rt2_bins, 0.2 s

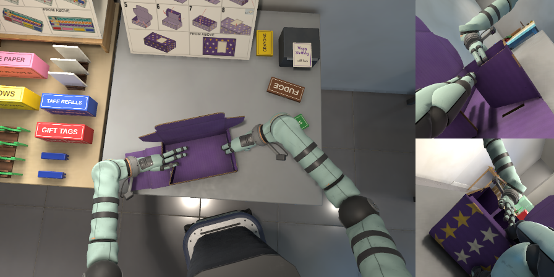R 468 -93 802, 0 25 -97, 4 97 25, 4, tips 14 35 101, 17 51 103, 4 52 103. L 476 120 776, -9 -46 -88, -23 87 -43, 23, tips 40 -89 62, 23 -120 81, 3 -129 85. Base. Camera 350 17 1745, 18 -4 -98, -24 -97 0

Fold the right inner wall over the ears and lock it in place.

0 128 127 129 152 127 128 255 128 128 129 128 126 128 128 126 128 128 128 128 128 128 128 180 128 128 128 128 128 128 128 128 128 128 128 128
